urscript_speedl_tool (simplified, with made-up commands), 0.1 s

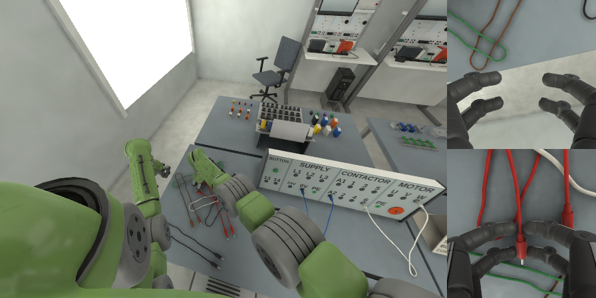R -116 800 402, 0 100 0, -63 0 -77, 8, tips 18 -13 130, 18 10 130, -18 13 131, -18 -14 131. L -321 681 356, 0 100 0, -49 0 -87, 46, tips 18 31 130, 18 -31 131, -18 -31 131, -18 31 131. Base. Head 14 50. Camera 1655, 0 77 64, 100 0 0

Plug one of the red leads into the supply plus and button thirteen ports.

right: speedl(in_tool([0.000, 0.000, 0.000, 0.00, 0.00, 0.00]), a=5)
right: rq_move(206)
right: set_thumb([-0.002, 0.001, -0.010])
right: set_index([0.000, 0.000, 0.000])
right: set_middle([0.000, 0.000, 0.000])
right: set_ring([0.000, 0.000, 0.000])
left: speedl(in_tool([0.003, 0.000, -0.002, 0.00, 0.00, 0.00]), a=5)
left: rq_move(161)
left: set_thumb([0.000, 0.000, 0.000])
left: set_index([0.000, 0.000, 0.000])
left: set_middle([0.000, 0.000, 0.000])
left: set_ring([0.000, 0.000, 0.000])
set_base([0.000, 0.000, 0.00])
set_head([0.00, 0.00])
